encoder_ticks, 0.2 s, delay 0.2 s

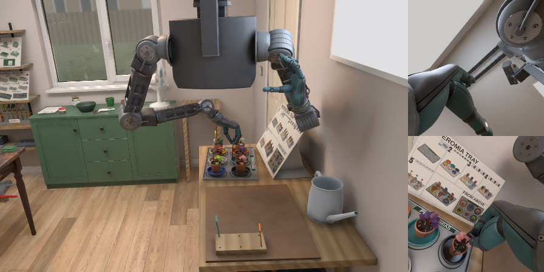R joints -5 30 -117 121 -35 -54 23, -162 61 1082, 1 13 -99, -6 99 13, 1, tips 15 37 124, 20 53 126, 4 54 125, -13 48 121. L joints -48 16 16 138 -2 71 77, 235 227 1481, 34 -84 42, -1 -45 -89, 96, tips 15 12 123, 21 -106 124, 4 -106 125, -13 -107 122. Torso joints 676. Base. Camera 1347 162 1688, -92 -15 -36, -14 99 -4
1990,2395,720,3429,1652,1432,2314,1,15,37,124,20,53,126,4,54,125,-13,48,121,1498,2229,2231,3621,2026,2861,2927,96,15,12,123,21,-106,124,4,-106,125,-13,-107,122,676,0,0,2048

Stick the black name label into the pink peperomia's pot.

1985,2377,727,3389,1582,1477,2340,0,16,44,122,20,49,124,4,51,124,-13,49,121,1498,2229,2231,3621,2026,2860,2927,96,15,12,123,21,-106,124,4,-106,125,-13,-107,122,676,0,0,2048
